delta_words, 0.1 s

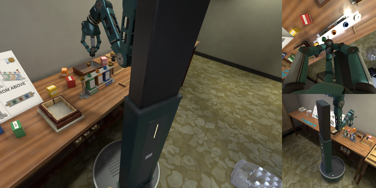R -236 360 832, -2 100 1, 99 2 -13, 15, tips 0 -17 151, 17 10 152, -9 5 153. Base. Camera 634, 7 61 79, 99 -12 0

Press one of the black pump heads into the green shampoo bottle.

R left 13 down 10 near 31 ccw 2 tipleft 2 close 15t500507497i489494495m512493493 B500500500
